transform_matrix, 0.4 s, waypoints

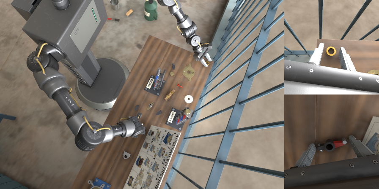R 535 -330 773, 0 0 -100, 93 36 0, 89. L 789 302 776, 75 -17 -64, -21 -98 0, 41. Base. Camera 610 -393 2016, -11 23 -97, 91 41 0
right matrix: -0.358 0.934 -0.002 0.535 0.934 0.358 -0.003 -0.330 -0.002 -0.003 -1.000 0.773; gripper: 0.089
left matrix: 0.627 -0.212 0.750 0.789 -0.132 -0.977 -0.165 0.302 0.768 0.005 -0.640 0.776; gripper: 0.041
base: 0.000 0.000 0.000

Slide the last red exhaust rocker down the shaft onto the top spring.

right matrix: -0.357 0.934 0.002 0.534 0.934 0.357 -0.005 -0.328 -0.005 0.000 -1.000 0.772; gripper: 0.062
left matrix: 0.628 -0.211 0.749 0.791 -0.132 -0.978 -0.164 0.301 0.767 0.004 -0.641 0.775; gripper: 0.001
